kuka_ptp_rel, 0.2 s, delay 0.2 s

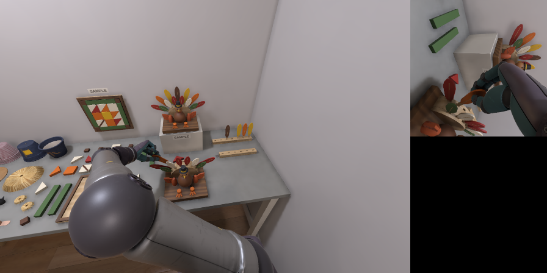R joints -67 40 -40 88 -38 57 48, 548 178 151, -3 -69 -73, 100 -9 4, 0, tips 15 40 124, 23 54 125, 6 53 125, -10 43 56, -22 42 51. Torso joints 546. Base. Head -20 40. Camera 21 128 681, 72 -26 -64, -34 -94 0

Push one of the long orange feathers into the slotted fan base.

PTP_REL {A1 -0.05, A2 0.06, A3 -0.29, A4 1.43, A5 -0.46, A6 -1.28, A7 0.89}
SET_middle({middle_x 0.0, middle_y -1.0, middle_z 0.0})
